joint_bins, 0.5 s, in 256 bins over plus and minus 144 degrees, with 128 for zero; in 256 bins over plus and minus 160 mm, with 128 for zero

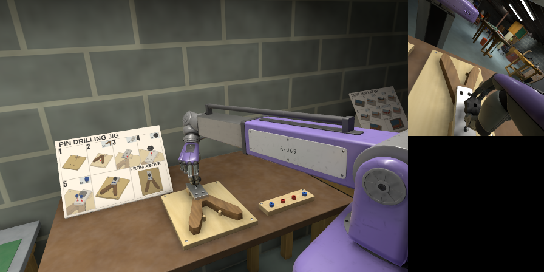R joints 7 86 233 26 -114 -134, 673 -18 101, 0 0 -100, -66 75 0, 34, tips 16 22 122, 24 71 123, 6 72 123, -8 28 64, -17 31 56. Torso joints 707. Base. Camera -18 479 541, 74 -60 -31, -64 -76 -7

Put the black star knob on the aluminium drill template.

128 127 129 128 129 128 53 126 128 127 128 128 128 128 128 128 128 128 128 128 128 128 128 128 128 128
